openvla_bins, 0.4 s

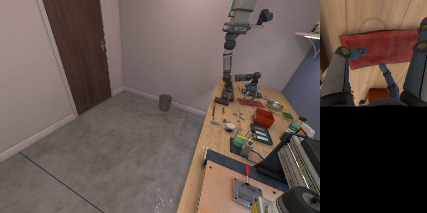R 971 -95 1465, 1 86 51, 54 43 -72, 50, tips 0 -33 147, 114 0 129, 0 33 146, -114 0 129. Base. Camera 1503, 10 -83 -56

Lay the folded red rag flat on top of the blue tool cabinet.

104 131 129 128 41 78 85 128 128 128 128 128 128 128 128 128 128 128 128 128 128 128
